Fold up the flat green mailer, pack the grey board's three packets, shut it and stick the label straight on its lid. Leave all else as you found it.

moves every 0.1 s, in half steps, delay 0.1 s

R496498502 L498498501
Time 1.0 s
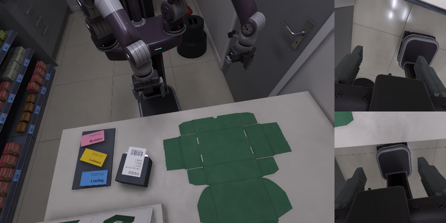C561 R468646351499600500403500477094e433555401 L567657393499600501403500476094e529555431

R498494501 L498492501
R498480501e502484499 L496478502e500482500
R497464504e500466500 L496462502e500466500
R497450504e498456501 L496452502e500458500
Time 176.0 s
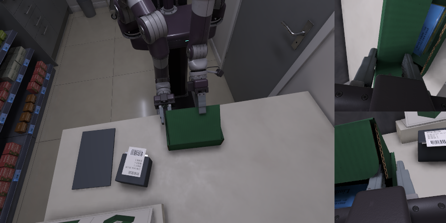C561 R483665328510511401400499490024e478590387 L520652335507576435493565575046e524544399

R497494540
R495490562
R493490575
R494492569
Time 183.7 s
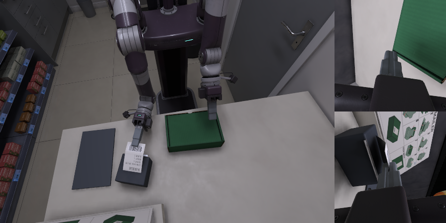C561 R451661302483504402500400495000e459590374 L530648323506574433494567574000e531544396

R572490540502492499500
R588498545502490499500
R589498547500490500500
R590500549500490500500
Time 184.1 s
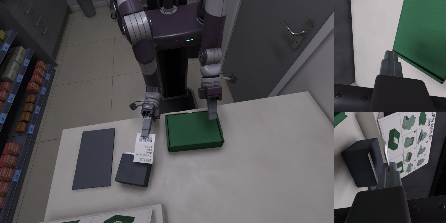C561 R462657310487509401500400491000e469583378 L530648323506574433494567574000e531544396

R590500549500490500500
R589498547500488500500
R588498545503488501500
R589500547503490501500
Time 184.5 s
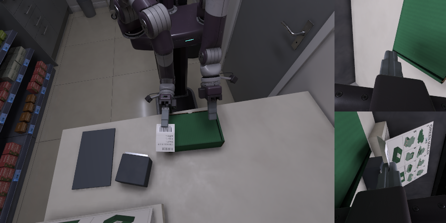C561 R482657320494509401501400491000e483583386 L530648323506574433494567574000e531544396

R588500548502490499500
R588500548502488499500
R581500545500490500500
R549498528500494500500
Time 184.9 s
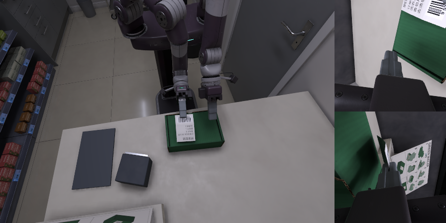C561 R504657331503511401502401489000e495583396 L530648323506574433494567574000e531544396

R516498509
hold
hold
hold
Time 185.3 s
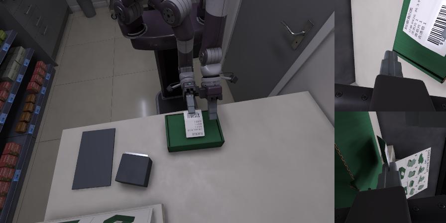C561 R511657335506511401502401489000e498583400 L530648323506574433494567574000e531544396

hold
R498510501 L477510492505500502500
R498524501503500501500 L456522483512500500500
R497528499504500500500 L449528478516500500500
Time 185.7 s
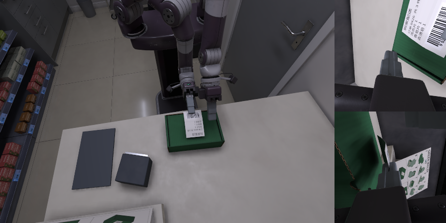C561 R511658335506511401502401489000e498584400 L528649322505575434493566575000e530545395

R498528501 L447528479514502501500
R499528503503498501500 L451532481513502502500
R497524504503498501500 L461540487510500501500
R497514504502500499500 L476548493507500501500
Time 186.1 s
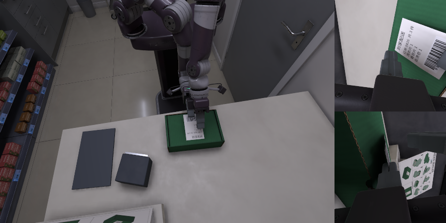C561 R510665334506514401503401487000e499589399 L518656317505582443493557582000e524551389

R499504503 L491552496
L497546499
R501496502500500500514 L501534502
R499492503 L501516502
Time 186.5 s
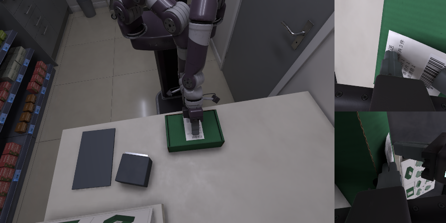C561 R510667334506514401502401486000e499590399 L514667315505584446493554584000e521560384

R499496507503500501506 L499508503
R497496529503500501500
R491496550505500502504 L501504502
R463490545513500502500 L501494502
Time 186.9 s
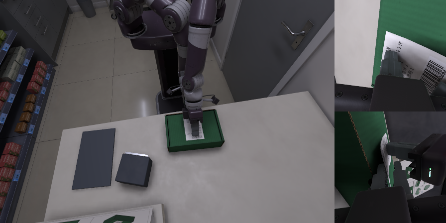C561 R510665335506515401502401486016e500588400 L514669315505584445493555583000e521562384

R434478525520502498508 L500484504
R413470511525506487500 L498476517
R403464505526512477507 L496478534
R401460502526516472500 L495494541
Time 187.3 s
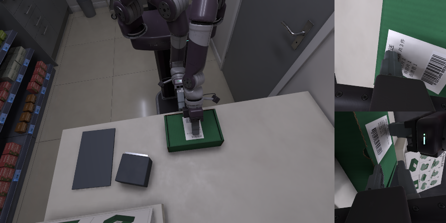C561 R498661343506528404499404472028e494576401 L514666317505584446493554584000e521559385

R402460501528518471508 L496512539
R405462502528518471500 L499524523
R407462501528516471507 L500528509
R405460502528516471500 L502518504
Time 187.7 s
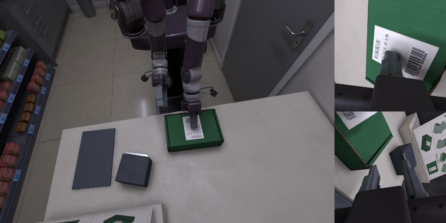C561 R479654343503545411477413456043e474557397 L513667324505584446493555584000e520558387

R411462503524516473500 L500508504
R445478503515510485500 L500496504
R482492501506504494500 L501484506
L502476520
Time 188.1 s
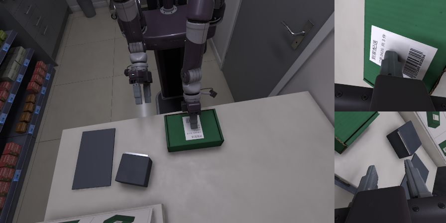C561 R460646344505560420455430444050e455543401 L513669324505584445493555583000e520559387

L500478538
L497492545
L496512543
L498524526
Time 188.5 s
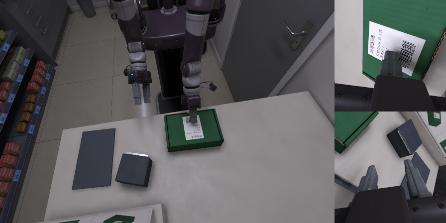C561 R460646344505561421454431444050e455543402 L513665330505584446493555584000e519554391

L500526509
R501498502 L501516502
L501506502
L502490504
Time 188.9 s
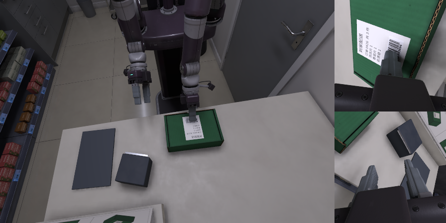C561 R460646344505561421454431444050e455543402 L513669333505584445493555583000e518556390

L506470506501500502510
L524442514496494505509
L550428530491488509512
L577438540487482514500
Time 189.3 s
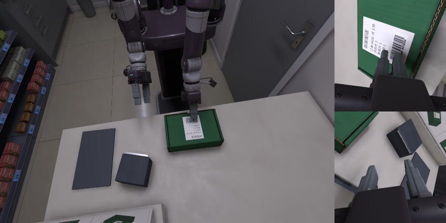C561 R460646343505561421454431444050e455543402 L515663335504583445491556583010e521550393

L596456543485476518523
L604464544485476518500
L604466544485476518514
L601466543483474519500
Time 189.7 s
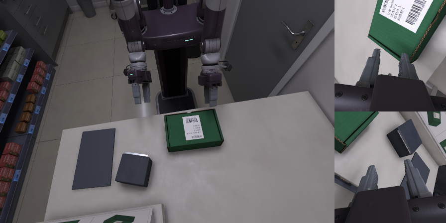C561 R460646344505561421454431444050e455543402 L531653342504578437474561575035e534541403

Re501500502 L595466541485476518500e563480527
L558478527491484509500
L522492511
hold
